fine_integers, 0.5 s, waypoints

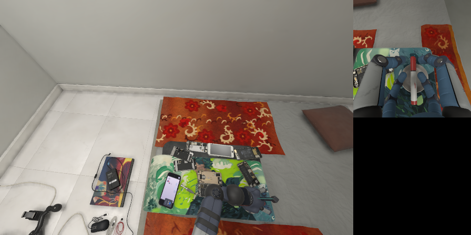R 317 -385 373, -1 -72 -69, -70 50 -51, 43, tips 0 -30 146, 29 0 147, 0 30 146, -30 0 146. Base. Head 4 57. Camera 270 5 1130, 54 4 -84, 7 -100 0
31750,-38491,37313,9975,-24446,10338,4323,0,-2967,14609,2915,1,14686,-1,2956,14643,-2958,1,14643,0,0,0,722,9954

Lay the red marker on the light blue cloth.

31499,-38431,33149,10106,-24436,10361,4320,0,-3023,14633,2943,1,14696,-1,2995,14676,-2990,0,14675,-5,-14,0,724,9953
